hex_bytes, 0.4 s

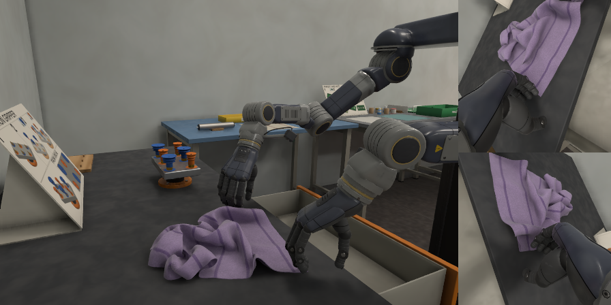R 35 324 762, -1 99 12, -48 10 -87, 44, tips 15 17 124, 21 75 125, 4 76 125, -13 77 122, -28 79 109. L 162 323 493, 8 99 -9, 97 -10 -23, 44, tips 15 -17 125, 21 -76 125, 4 -76 125, -12 -77 122, -27 -79 109. Base. Camera 1213, 0 25 97, 100 0 0

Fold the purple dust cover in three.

9AE9776CB7648A1A7B89A80080080080180F8008008008008008008008008008008396B36F38A88A564E89D800800800800800800800800800800800800800800800800800800
